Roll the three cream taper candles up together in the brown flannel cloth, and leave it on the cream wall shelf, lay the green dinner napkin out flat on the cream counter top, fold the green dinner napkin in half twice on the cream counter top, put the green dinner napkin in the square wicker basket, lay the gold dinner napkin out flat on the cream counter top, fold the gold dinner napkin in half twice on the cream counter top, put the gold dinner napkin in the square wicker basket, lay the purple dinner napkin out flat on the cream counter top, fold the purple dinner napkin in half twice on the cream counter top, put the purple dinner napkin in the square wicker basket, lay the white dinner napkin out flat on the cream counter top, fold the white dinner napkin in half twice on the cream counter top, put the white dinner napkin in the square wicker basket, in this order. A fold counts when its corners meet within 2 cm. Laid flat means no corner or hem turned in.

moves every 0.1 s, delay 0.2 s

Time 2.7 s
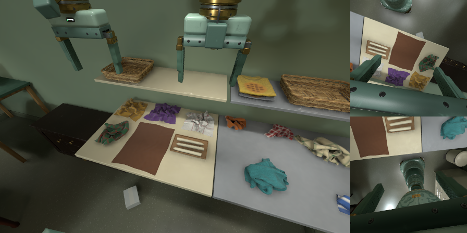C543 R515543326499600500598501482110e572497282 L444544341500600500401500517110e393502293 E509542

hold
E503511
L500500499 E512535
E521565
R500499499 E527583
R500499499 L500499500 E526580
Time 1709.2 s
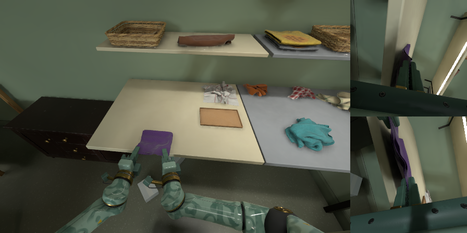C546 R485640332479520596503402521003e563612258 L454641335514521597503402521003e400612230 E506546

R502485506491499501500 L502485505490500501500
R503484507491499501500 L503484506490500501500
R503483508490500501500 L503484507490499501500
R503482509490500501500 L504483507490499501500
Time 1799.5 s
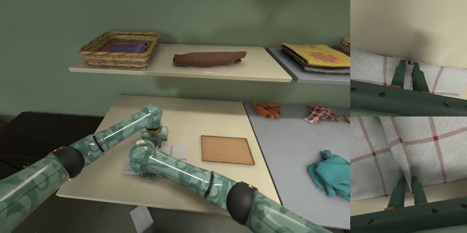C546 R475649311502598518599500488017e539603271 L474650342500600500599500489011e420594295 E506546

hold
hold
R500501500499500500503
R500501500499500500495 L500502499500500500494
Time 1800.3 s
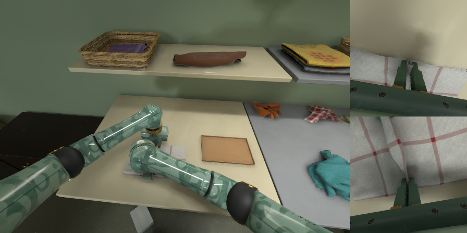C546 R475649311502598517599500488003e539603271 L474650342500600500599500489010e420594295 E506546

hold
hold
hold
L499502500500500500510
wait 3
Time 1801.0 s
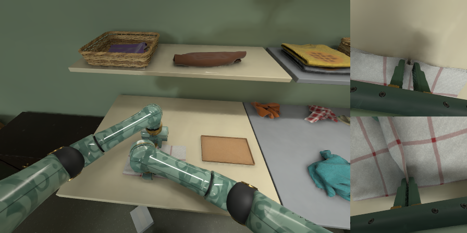C546 R475649311502598517599500488003e539603272 L474650342500600500599500489019e420594295 E506546

L499502499499500500511
hold
L499502500500500500500
hold
hold
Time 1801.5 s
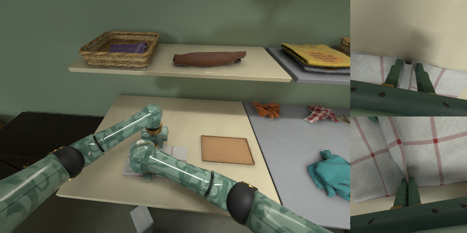C546 R475649311502598517599500488003e539603271 L474650342500600500599500489030e420594295 E506546

hold
L499501499
L499499499e501502498
L500498500
L500496500
L500496500
hold
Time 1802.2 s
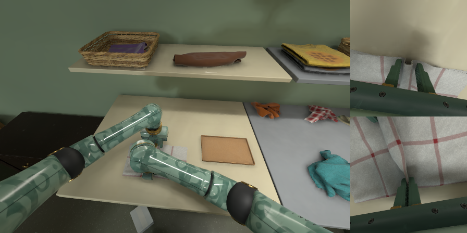C546 R475649310502598517599500488003e539603271 L474649341500600500599500489030e420595294 E506546

hold
hold
L499500499
L497501499
L498503499
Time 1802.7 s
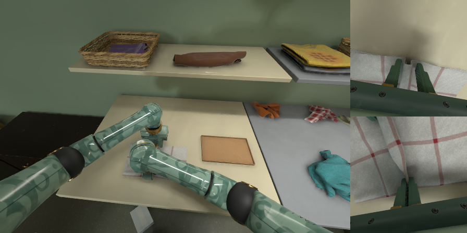C546 R475649310502598517599500488003e539603271 L474649342500600500599500489030e420594294 E506546

L499504500
L500504500
L500503500
hold
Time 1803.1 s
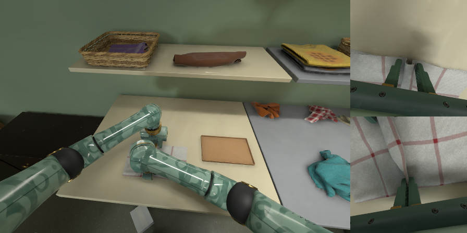C546 R475649310502598517599500488003e539603271 L473650341500600500599500489030e419595294 E506546

hold
L500502500500500500490
L500502500500500500490
hold
hold
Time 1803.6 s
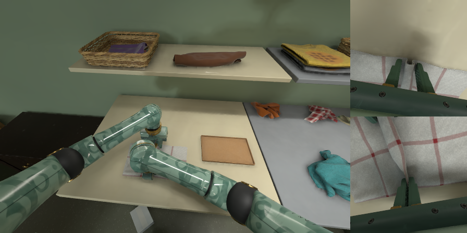C546 R475649311502598517599500488003e539603272 L473650342500600500599500489021e419595294 E506546

L500502499500500500493
hold
hold
hold
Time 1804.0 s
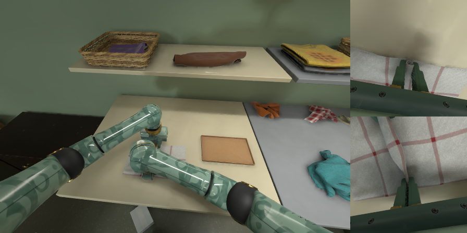C546 R475649311502598517599500488003e539603271 L473650341500600500599500489014e419595294 E506546

L500502500500500499495
hold
hold
L499503500500500500494
L499502500500500500494
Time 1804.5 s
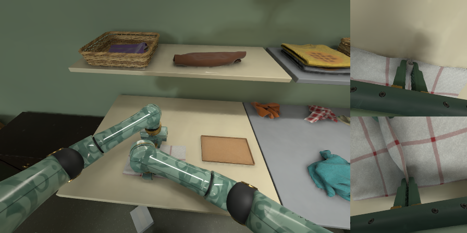C546 R475649311502598517599500488003e539603272 L473650342500600500599500488011e419595294 E506546

L499502499500500500495
L500503500500500500495
L500503500500500500495
hold
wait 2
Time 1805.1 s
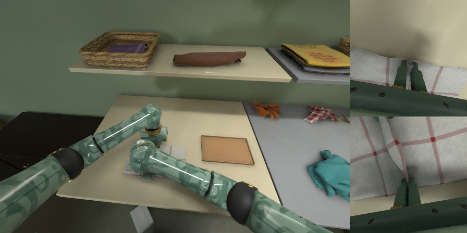C546 R475649311502598517599500488003e539603272 L473650342500600500599500488010e419595294 E506546

hold
L499502500500499500510
L499502500500499500505
L499503499500500500505
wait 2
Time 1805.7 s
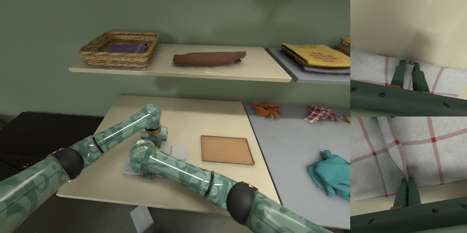C546 R475649311502598517599500488003e539603271 L473650342500600500599500489015e419595294 E506546

hold
L499503500499500500510
hold
hold
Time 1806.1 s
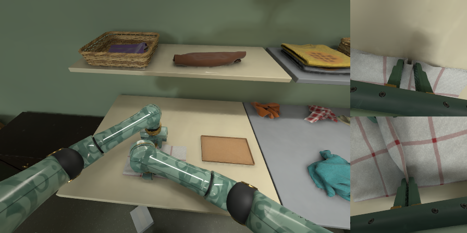C546 R475649311502598517599500488003e539603272 L473650341500600501599500489024e419595294 E506546

hold
L499503500500500500509
hold
hold
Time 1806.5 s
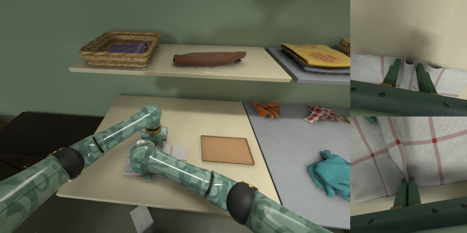C546 R475649311502598517599500488003e539603272 L473650342500600500599500489043e419595294 E506546

hold
L499503500500500500510
hold
hold
hold
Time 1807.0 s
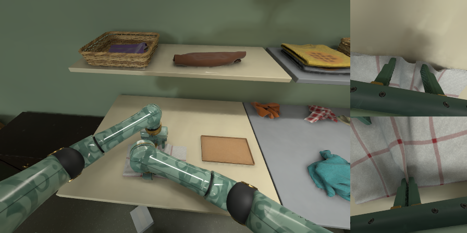C546 R475649311502598517599500488003e539603272 L473650342500600500599500488053e419595294 E506546

L499502499500500500510
hold
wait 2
L499502500500500499510
hold
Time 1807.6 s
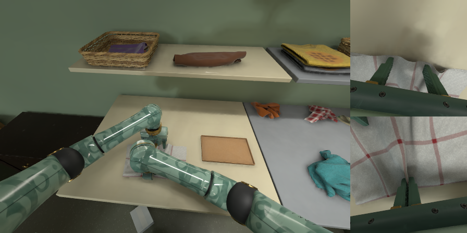C546 R475649311502598517599500488003e539603271 L473650341500600500599500488062e419595294 E506546

hold
L499503500
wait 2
L499501500
L499499500
L499497500
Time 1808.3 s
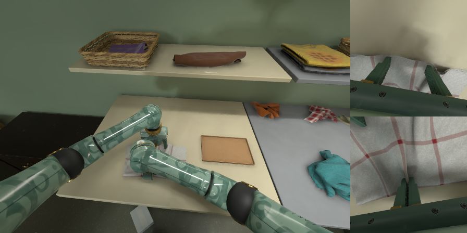C546 R475649311502598517599500488003e539603272 L473650341500600500599500488072e419595294 E506546

L500495500
L500496500
L500498500
hold
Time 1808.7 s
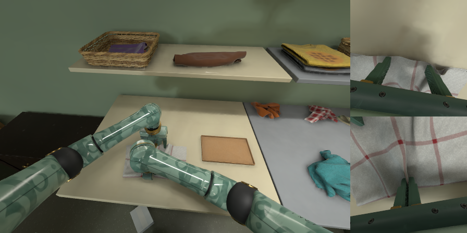C546 R475649310502598517599500488003e539603271 L473649341500600500599500488072e419594294 E506546

hold
L502500499500500500490
L503500499
L505500498
L506499498500500500490
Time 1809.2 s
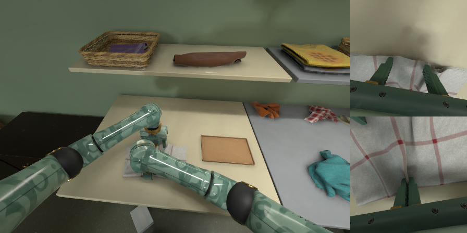C546 R475649310502598517599500488003e539603271 L474648341500600500599500488062e419594294 E506546

L505499498500500500494
L503500498
L502502499
L501504499
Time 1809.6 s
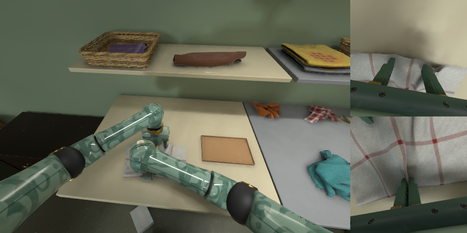C546 R475649310502598517599500488003e539603271 L476648340500600500599500488056e420594294 E506546

L500505500
L500505500
hold
hold
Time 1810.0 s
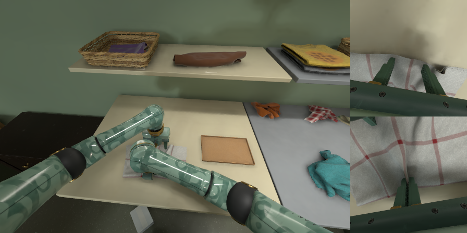C546 R475649311502598517599500488003e539603271 L476650340500600500599500488056e421595294 E506546

hold
hold
L500503500500500500490
L500502500500500500490
L500502499500499499503
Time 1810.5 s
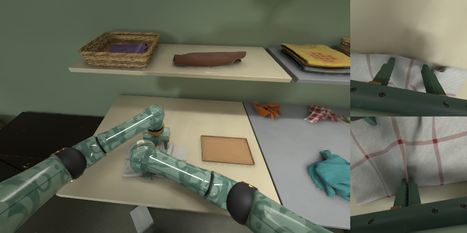C546 R475649311502598517599500488003e539603272 L476650340500600500599500488051e421595294 E506546

hold
L500502499499500500492
L500503500499500500490
hold
